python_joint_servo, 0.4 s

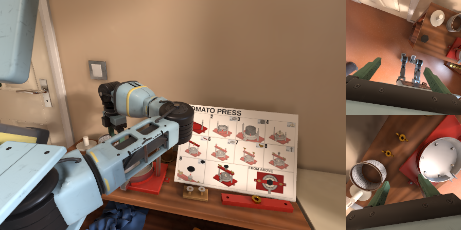R joints 135 41 -89 104 -82 95 -77, 516 -191 107, 1 -1 -100, -64 -76 0, 73. L joints 163 40 -79 103 130 -115 75, 388 191 351, 0 0 -100, 0 -100 0, 110. Torso joints 281. Base. Camera -105 -489 484, 93 10 -36, 12 -99 4
right.servo_j([2.354, 0.722, -1.561, 1.821, -1.429, 1.660, -1.336])
right.gripper.move(0.073)
left.servo_j([2.851, 0.704, -1.379, 1.792, 2.271, -2.011, 1.306])
left.gripper.move(0.110)
torso.move(0.281)
base.move(0.000, 0.000, 0.000)

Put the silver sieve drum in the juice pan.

right.servo_j([2.319, 0.448, -1.559, 1.472, -1.488, 1.643, -1.634])
right.gripper.move(0.100)
left.servo_j([2.850, 0.705, -1.379, 1.794, 2.271, -2.010, 1.307])
